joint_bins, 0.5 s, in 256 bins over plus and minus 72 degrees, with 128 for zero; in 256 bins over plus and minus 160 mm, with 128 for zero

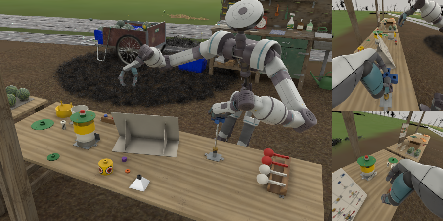R joints 58 57 -23 111 40 -89 79, 746 -421 342, 26 27 -93, 70 -71 -1, 50, tips 21 23 153, 30 93 154, 6 93 154. L joints 47 51 -15 110 98 -85 0, 571 240 287, -38 -36 -85, -69 73 0, 8, tips 24 -38 133, 27 -76 135, 9 -56 78. Torso joints 508. Base. Camera 1810 1162 1085, -60 -67 -45, -75 66 1

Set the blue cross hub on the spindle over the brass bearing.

128 128 128 128 128 128 128 108 128 128 128 128 128 128 128 128 128 117 126 126 124 122 135 118 0 128 128 128 128 128 128 128 128 128 128 128 128 128
